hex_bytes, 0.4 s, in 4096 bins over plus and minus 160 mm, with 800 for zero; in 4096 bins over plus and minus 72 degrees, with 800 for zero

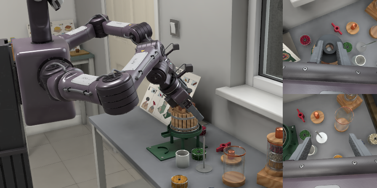R 158 503 1257, 59 79 17, 27 0 -96, 82. L 150 492 1532, 64 77 -4, -7 0 -100, 28. Base. Camera 769, -2 32 95, 100 5 0

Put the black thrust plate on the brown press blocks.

8008008008008008004237D77FD828800800800D6F800800800
